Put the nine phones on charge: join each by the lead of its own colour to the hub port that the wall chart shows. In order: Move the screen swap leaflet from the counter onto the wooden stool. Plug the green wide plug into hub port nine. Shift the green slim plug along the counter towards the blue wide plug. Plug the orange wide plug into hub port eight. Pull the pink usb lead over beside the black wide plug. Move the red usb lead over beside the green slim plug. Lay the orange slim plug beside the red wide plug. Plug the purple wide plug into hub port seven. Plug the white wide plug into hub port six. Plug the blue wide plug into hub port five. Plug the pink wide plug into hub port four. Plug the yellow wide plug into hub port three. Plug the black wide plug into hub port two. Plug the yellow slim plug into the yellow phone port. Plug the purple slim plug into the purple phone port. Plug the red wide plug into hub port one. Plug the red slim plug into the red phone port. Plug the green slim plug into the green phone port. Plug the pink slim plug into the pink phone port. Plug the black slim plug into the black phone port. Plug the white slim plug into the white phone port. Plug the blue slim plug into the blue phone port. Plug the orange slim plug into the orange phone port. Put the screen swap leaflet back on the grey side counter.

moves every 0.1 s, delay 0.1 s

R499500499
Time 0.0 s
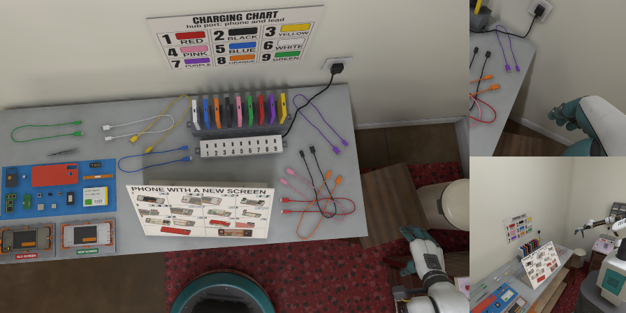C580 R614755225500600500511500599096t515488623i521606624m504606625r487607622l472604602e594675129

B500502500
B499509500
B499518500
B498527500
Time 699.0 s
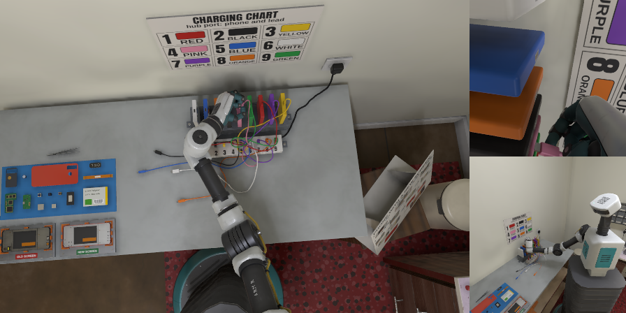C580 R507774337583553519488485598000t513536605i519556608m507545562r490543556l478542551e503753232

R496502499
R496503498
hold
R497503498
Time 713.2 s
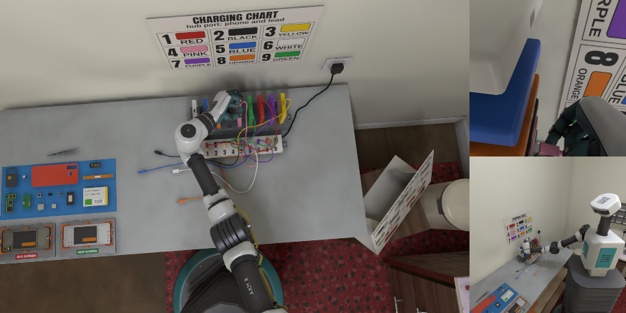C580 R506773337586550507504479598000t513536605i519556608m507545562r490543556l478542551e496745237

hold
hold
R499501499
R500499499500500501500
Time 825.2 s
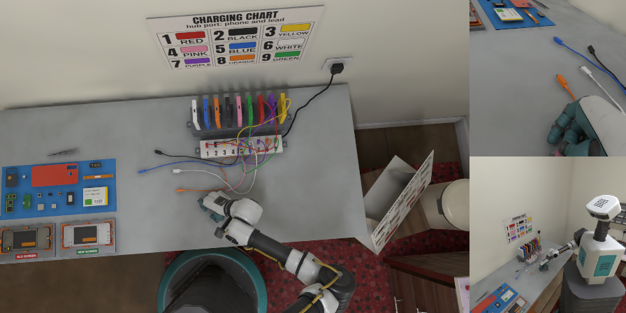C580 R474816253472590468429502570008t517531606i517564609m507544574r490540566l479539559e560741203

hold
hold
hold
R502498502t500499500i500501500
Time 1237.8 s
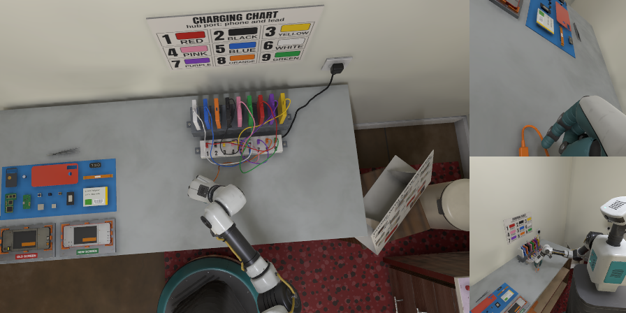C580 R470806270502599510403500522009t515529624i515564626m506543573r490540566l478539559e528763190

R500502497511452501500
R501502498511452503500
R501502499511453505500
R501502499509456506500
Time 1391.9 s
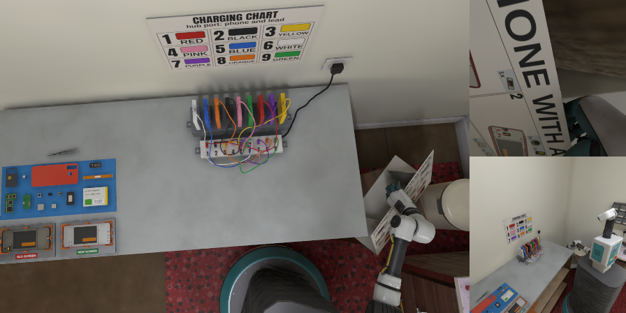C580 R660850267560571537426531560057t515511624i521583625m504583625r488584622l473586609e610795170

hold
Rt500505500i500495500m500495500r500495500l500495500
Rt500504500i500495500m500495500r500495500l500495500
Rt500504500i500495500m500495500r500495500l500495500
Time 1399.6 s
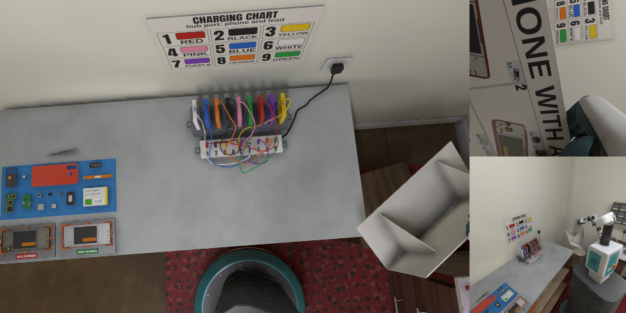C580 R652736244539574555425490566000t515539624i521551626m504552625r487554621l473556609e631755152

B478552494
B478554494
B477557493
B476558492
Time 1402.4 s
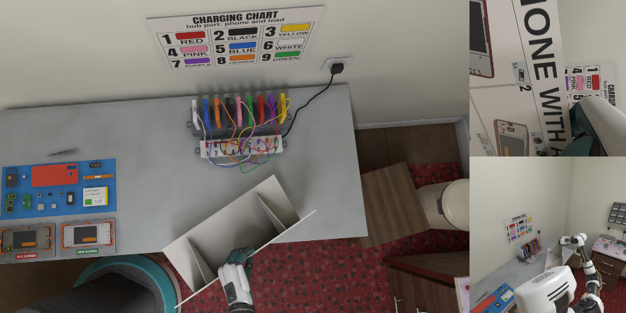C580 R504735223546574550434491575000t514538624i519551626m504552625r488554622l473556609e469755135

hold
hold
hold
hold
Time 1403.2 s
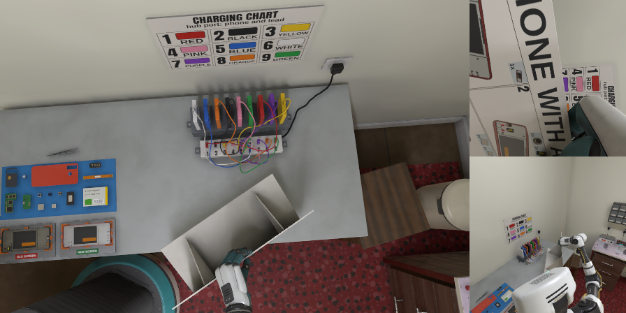C580 R503735223546574550434491575000t514538624i519551625m504552625r488554622l473556609e469755135

R496501504500503500500
R490500507500506500500t503518493i501489495l499499500
R483500510500509500500
R479501513500512501500
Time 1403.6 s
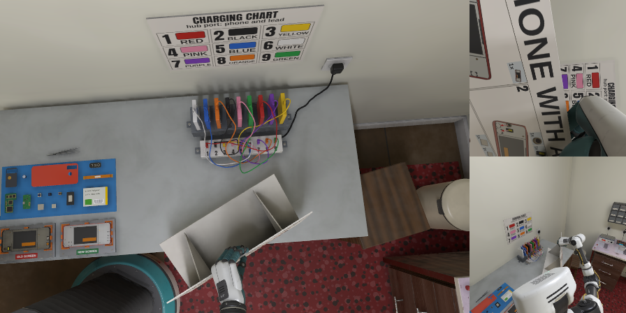C580 R500735225549574547439491578000t515538624i520551625m504552625r488554622l472556609e468757137

R474502516500515501500
R471501518500517500500i498488495l501499500
R468499520500519500500
R467499520500520501500
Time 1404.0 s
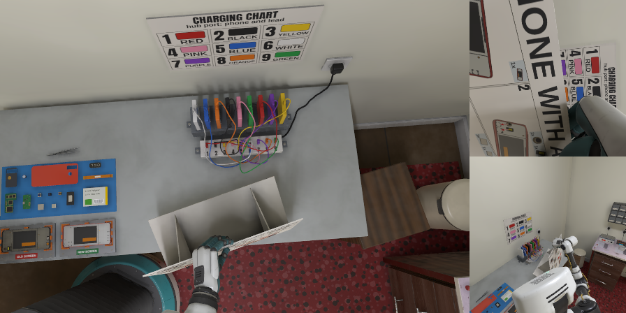C580 R489736231557574535457490590000t515538624i520551625m504552625r488554622l472555609e457766153

R467500519500519501500
R470501517499517500500
R476503513499513500500
R483506510499510500500
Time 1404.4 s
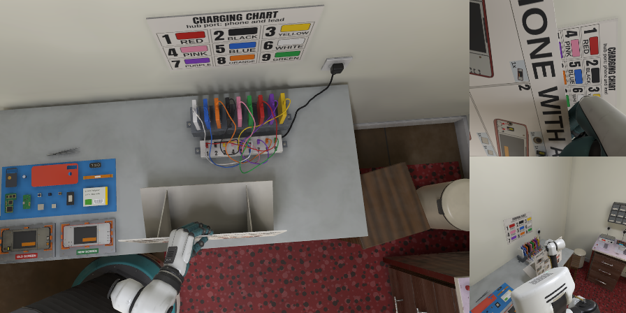C580 R476736238563575520482490598000t515538624i519551625m504552625r488554622l472555609e431771179

R492510506499506500500
R498514503
R502511501i501489495l499499500
hold
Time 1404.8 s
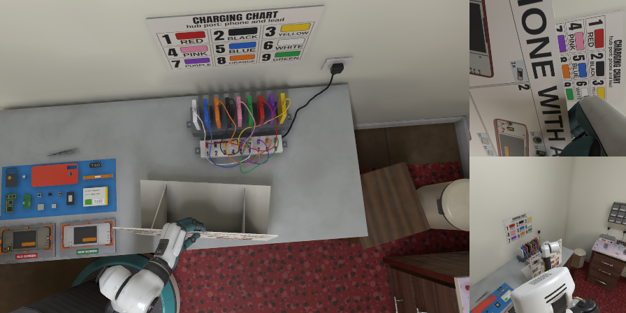C580 R472740240565575514489491599000t515538624i519551625m504552625r488554622l472555609e420772184

hold
hold
Ri499488495l501498500
hold
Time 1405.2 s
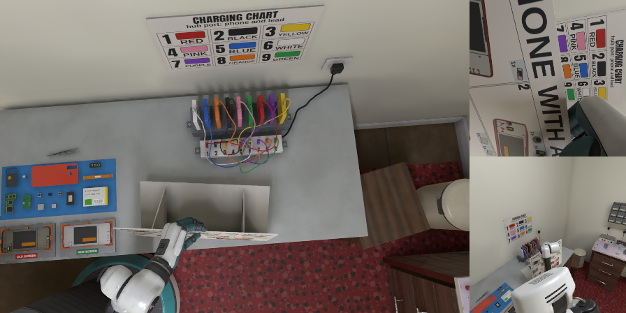C580 R472741240565575514489491599000t515538624i521551625m504552625r488554622l471554609e419773184

R503500501
R504500501
R504500501
Ri498487494l501498499
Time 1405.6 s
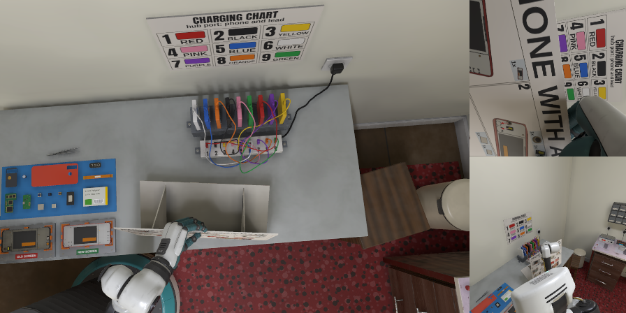C580 R473741240565575514489491599000t516538624i522551625m504552625r488554622l471553610e420773184

hold
hold
R501501500
R500503500501499500500
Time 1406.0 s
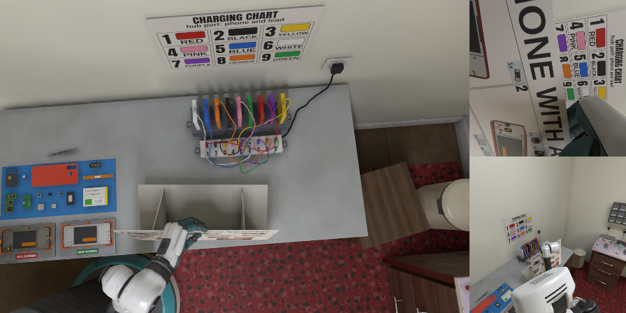C580 R473741240565575514489491599000t516538624i524550625m504552625r488554622l472552609e420773184

R499504500
R499505500500499500500i495487494r500498499l501500500
R500506500500499500500
R502507500
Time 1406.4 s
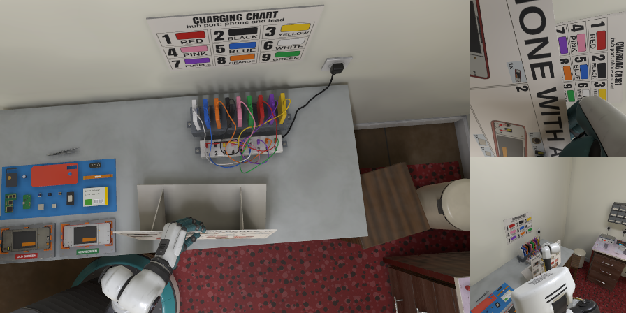C580 R472742240565575516488490599000t516538624i520551625m504552625r488554622l472552609e419774183

R502506500i502490496
R502506501
R502506501
R502506501i499488495
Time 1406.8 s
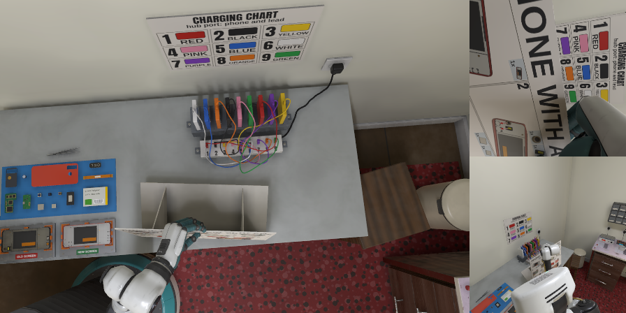C580 R472745240565574516487490599000t516538624i521551625m504552625r488554621l472552609e418776181

R502506500
R501506500
R502506500
R502506501t500518493
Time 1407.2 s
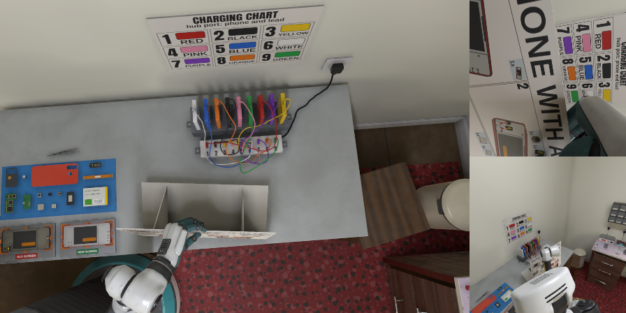C580 R472747240565575516487490599000t516538624i520551625m504552625r488554621l472552609e418778180

R502506501
R501506500
R501506500
R502506500
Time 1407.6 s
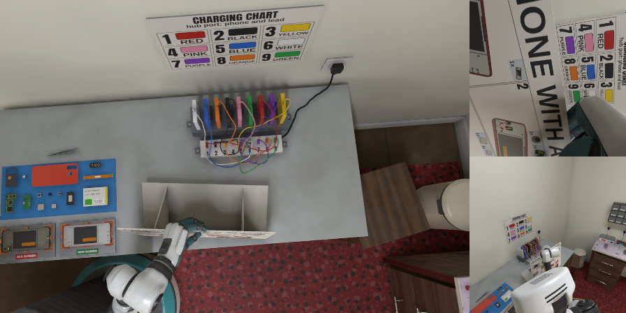C580 R472750240565574516487490599000t516538624i520551625m504552625r488554621l472552609e417779179

R502507501
R502500500
hold
hold
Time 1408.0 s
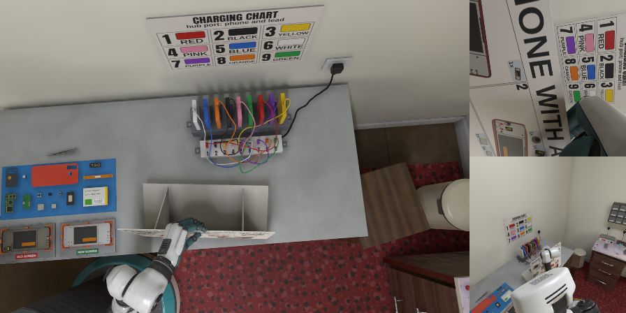C580 R471750240565574516487490599000t516538624i520551625m504552625r488554621l471552609e417780178

hold
Rt500517493i500489495
hold
R502501502
R502501506498500500500
R502502511496500500500
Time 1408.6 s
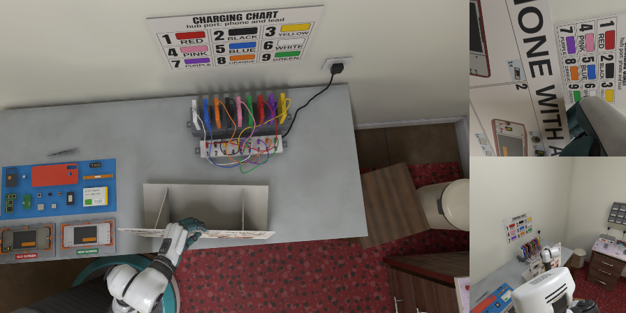C580 R472750240565574516487490599000t516538624i521551625m504552625r488554621l472552609e417780178

R502503516494500500500
R502504519492500501500
R503506523490500501500
R503508526489500500500
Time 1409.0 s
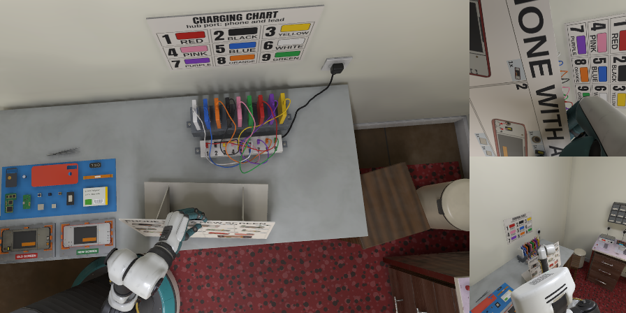C580 R472751247565576508487500599000t516538624i521551625m504552625r488554621l472552609e415775184

R502510529488500500500
R502511529488500501500
R501512527489500501500
R501511523490500500500t499517494i499488495
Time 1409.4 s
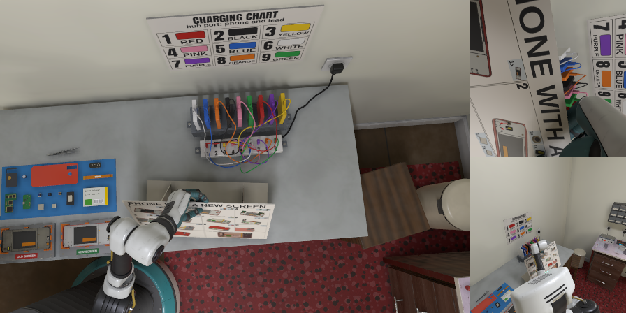C580 R472755258564576495487517598000t516538624i521551625m504552625r488554621l472552609e414765191

R502510519492500500500
R502508515494500501500
R502506512495500501500
R501505509496499500500t499512496i499492497m501496498l501500500
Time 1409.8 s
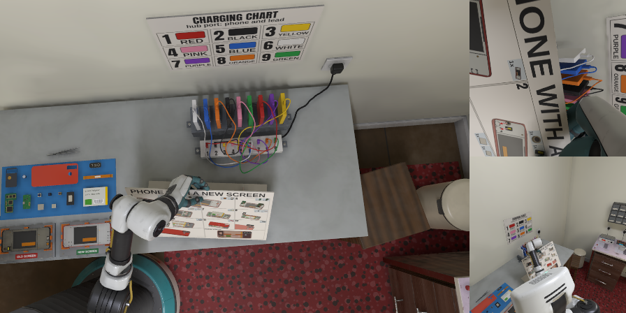C580 R473759266564576485488530595000t516538624i521551625m504552625r488554621l472552609e414756196

Rt500504499i500498499m500499499r500499500l501500500
Rt500499500i500501500m500501500r500502500l500501500
Rt500497500i500504500m499504500r500504500l500502500
Rt500495500i500507500m500507500r500506500l499506500
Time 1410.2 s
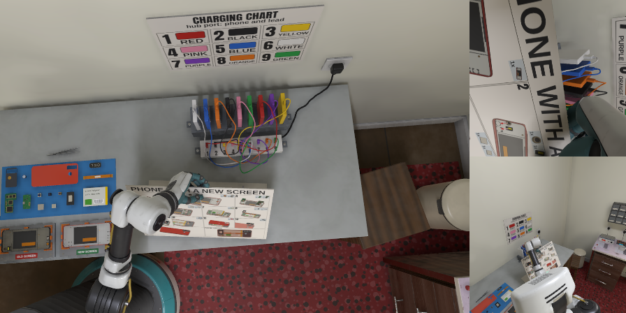C580 R472759267564575484487531594001t515536625i522552626m504553625r488554621l471552609e414755197

Rt500482499i500518500m500517500r500514500l502522500
Rt500475499i500520500m500521500r500519500l500524501
Rt500484500i500518500m500517500
Rt500495500r500510500l501510499
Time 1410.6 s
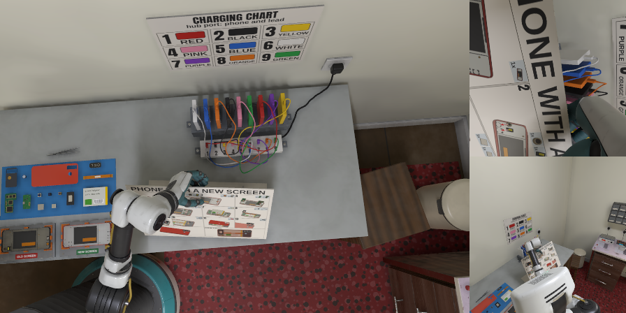C580 R472759267564575484487531594040t515517624i522571625m504572625r488571622l471574610e414755197

Rl501504499
Rm500501500
Ri499501500r500501500
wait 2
R502499502
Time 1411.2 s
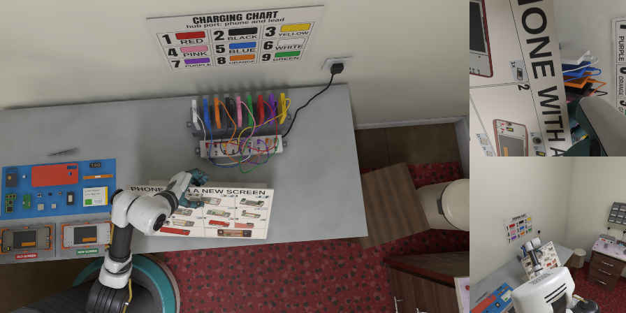C580 R472759267564575484487531594047t515516624i521578625m504577625r488578621l472580609e414755197

R502491506500501500500
R502483511
R501477514
R501474515
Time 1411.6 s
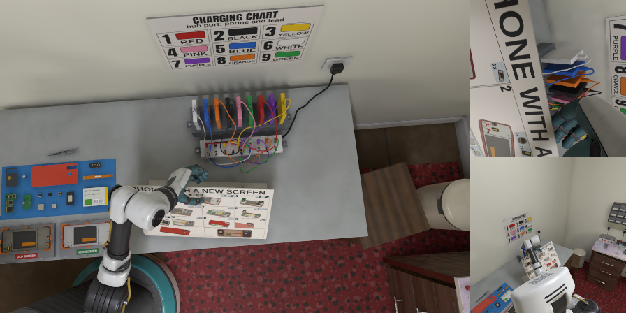C580 R473754269564575483488531594047t515516624i521578625m504577625r488578621l472580609e414751198

R502468515
R502464513
R502468510
R502476508
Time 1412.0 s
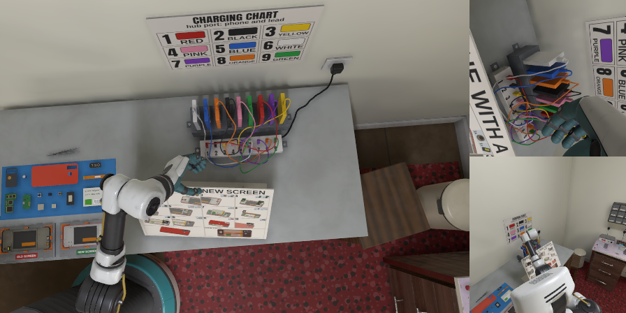C580 R473740275564575483488531594047t515516624i521578625m504577625r488578621l472580609e416735202

R502488505
hold
hold
R502501501
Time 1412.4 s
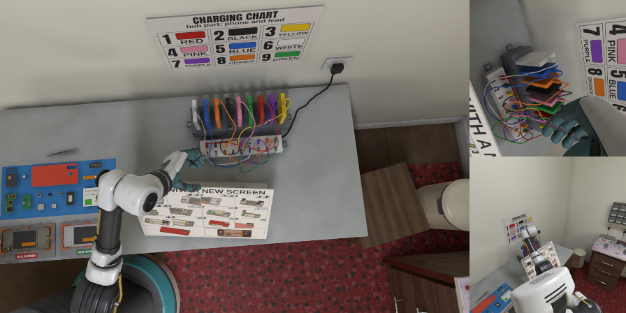C580 R473736277564575484488531594047t515516624i521578625m504577625r488578621l472580609e417727202

hold
hold
hold
hold
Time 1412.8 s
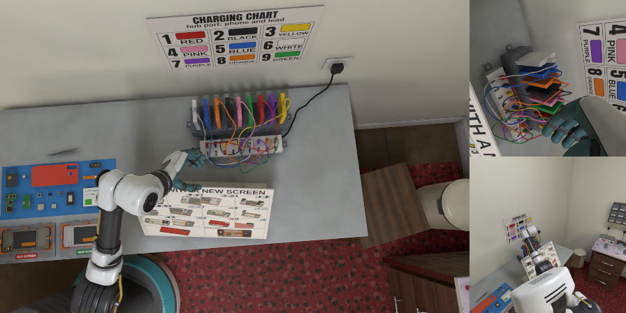C580 R473736277564575484488531594047t515516624i521578625m504577625r488578621l472580609e417727202

hold
hold
hold
hold
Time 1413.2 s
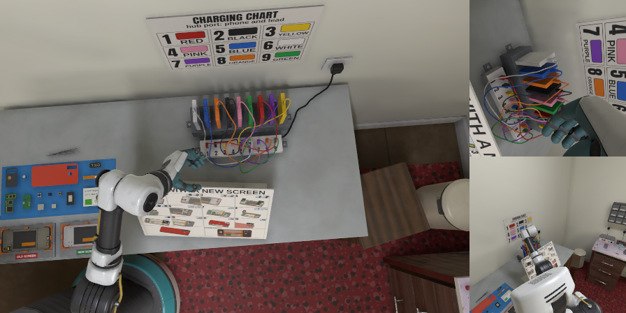C580 R473736277564575484488531594047t515516624i521578625m504577625r488578621l472580609e417727202

done
